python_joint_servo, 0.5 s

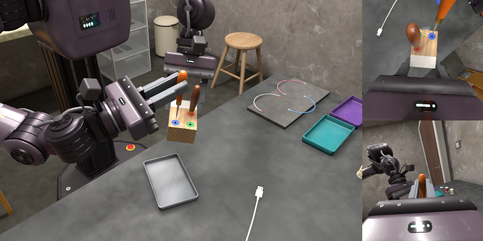R joints 82 66 -104 98 33 40 -77, 577 -137 279, 32 92 23, 94 -29 -17, 16. L joints 102 19 -91 89 -69 9 -63, 527 -66 166, 16 -38 -91, -75 -64 13, 60. Torso joints 623. Camera 890 -474 551, -53 58 -61, 74 67 0
right.servo_j([1.431, 1.155, -1.808, 1.706, 0.569, 0.701, -1.340])
right.gripper.move(0.016)
left.servo_j([1.783, 0.324, -1.581, 1.560, -1.201, 0.152, -1.104])
left.gripper.move(0.060)
torso.move(0.623)

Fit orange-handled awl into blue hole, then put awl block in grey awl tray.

right.servo_j([1.411, 1.152, -1.815, 1.702, 0.581, 0.707, -1.362])
right.gripper.move(0.000)
left.servo_j([1.783, 0.326, -1.580, 1.563, -1.200, 0.151, -1.103])
left.gripper.move(0.050)
